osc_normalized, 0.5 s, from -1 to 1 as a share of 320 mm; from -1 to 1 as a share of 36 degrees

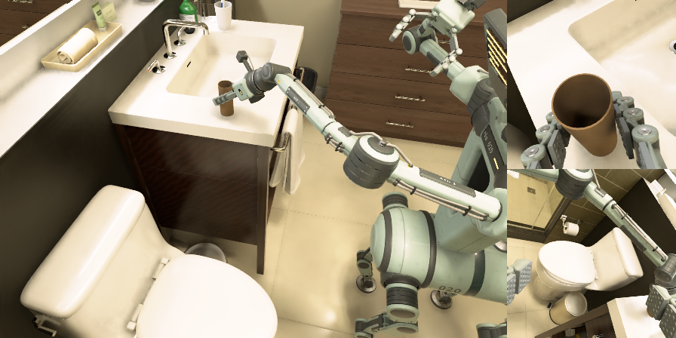R 335 -128 1186, 54 70 -47, 83 -37 41, 116. L 823 -149 983, 70 -34 -62, -44 -90 0, 41. Camera 537 691 1598, 15 -67 -73, -98 -22 0

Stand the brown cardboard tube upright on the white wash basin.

[0.000, 0.000, 0.000, 0.000, 0.000, 0.000, -1.00, -0.001, -0.001, -0.041, 0.000, 0.000, 0.000, 0.34]
